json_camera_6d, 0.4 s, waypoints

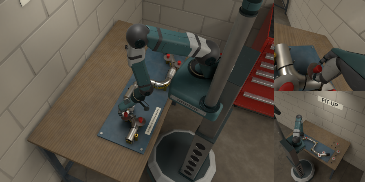R -63 135 1433, -1 61 79, -99 9 -8, 16, tips 15 25 125, 15 69 126, 7 43 69. Base. Camera 2162, 0 -60 -80
{"arm": {"position": [-0.063, 0.135, 1.433], "rotation": [0.119, 0.789, -0.603, -0.993, 0.091, -0.078], "gripper": 0.016, "thumb": [0.015, 0.025, 0.125], "index": [0.015, 0.069, 0.126], "middle": [0.007, 0.043, 0.069]}, "base": [0.000, 0.000, 0.000]}

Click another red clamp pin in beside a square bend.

{"arm": {"position": [-0.064, 0.108, 1.407], "rotation": [0.102, 0.790, -0.604, -0.995, 0.077, -0.067], "gripper": 0.017, "thumb": [0.015, 0.024, 0.125], "index": [0.015, 0.069, 0.126], "middle": [0.006, 0.043, 0.072]}, "base": [0.000, 0.000, 0.000]}
